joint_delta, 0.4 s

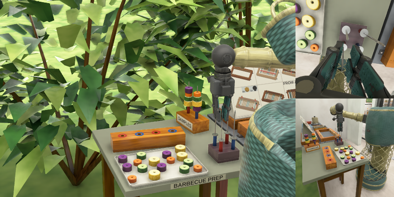R joints 103 37 95 117 106 96 -90, 596 -38 189, -1 0 -100, -13 -99 0, 18. Torso joints 567. Camera -918 760 891, 89 -30 -35, -32 -95 -1

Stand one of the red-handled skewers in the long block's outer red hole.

R500501500501500500496482
